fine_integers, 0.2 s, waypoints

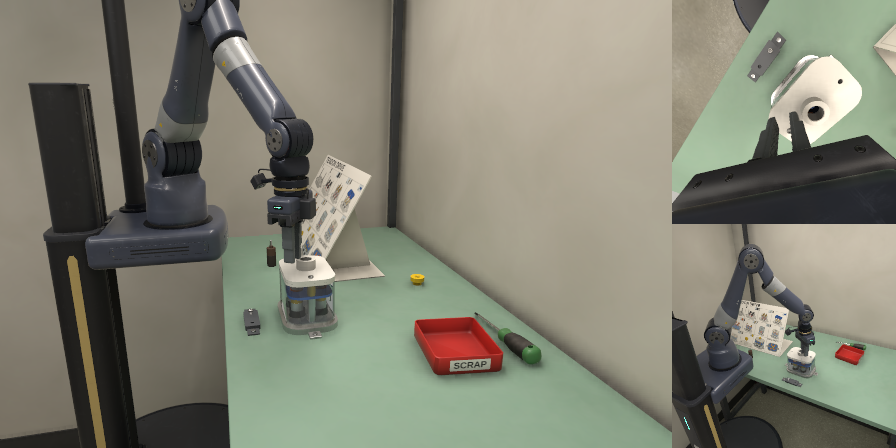R 297 -329 973, 0 0 -100, 54 84 0, 19. Base. Camera 174 -1201 1276, 23 94 -27, 97 -23 0
29669,-32921,97256,8789,30155,-47,1857,0,0,0

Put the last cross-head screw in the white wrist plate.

25567,-30251,96429,7332,30542,-43,3113,-7,12,0
